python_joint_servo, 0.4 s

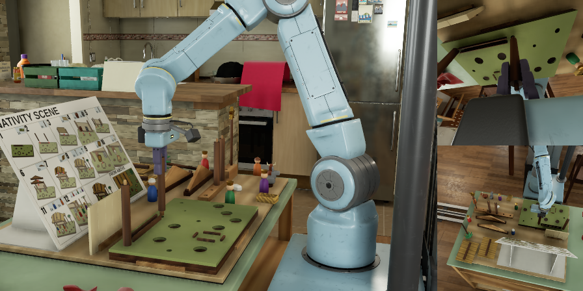R joints 27 18 42 117 -31 59 8, 462 56 151, 0 0 -100, 0 -100 0, 16. Torso joints 533. Base. Camera 4 1089 446, 29 -93 -21, -96 -30 0
arm.servo_j([0.466, 0.316, 0.734, 2.043, -0.549, 1.027, 0.147])
arm.gripper.move(0.016)
torso.move(0.533)
base.move(0.000, 0.000, 0.000)

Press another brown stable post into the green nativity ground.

arm.servo_j([0.453, 0.331, 0.722, 2.057, -0.555, 0.999, 0.178])
arm.gripper.move(0.000)
